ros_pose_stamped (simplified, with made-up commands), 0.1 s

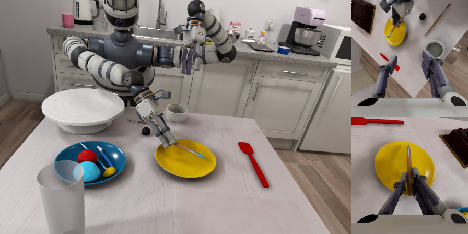R 615 230 855, 52 58 -63, 85 -45 28, 11. L 376 299 1027, 55 -1 -84, -76 -41 -49, 60. Camera 1282 155 1297, -88 11 -47, 5 99 13
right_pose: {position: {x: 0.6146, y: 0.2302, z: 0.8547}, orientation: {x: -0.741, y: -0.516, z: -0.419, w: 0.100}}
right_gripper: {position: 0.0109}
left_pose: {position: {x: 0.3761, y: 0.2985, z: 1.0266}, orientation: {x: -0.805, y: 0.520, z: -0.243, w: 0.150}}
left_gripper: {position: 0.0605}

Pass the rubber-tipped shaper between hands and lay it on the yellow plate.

right_pose: {position: {x: 0.6209, y: 0.2324, z: 0.8427}, orientation: {x: -0.741, y: -0.512, z: -0.423, w: 0.096}}
right_gripper: {position: 0.0061}
left_pose: {position: {x: 0.3762, y: 0.2985, z: 1.0264}, orientation: {x: -0.805, y: 0.520, z: -0.243, w: 0.150}}
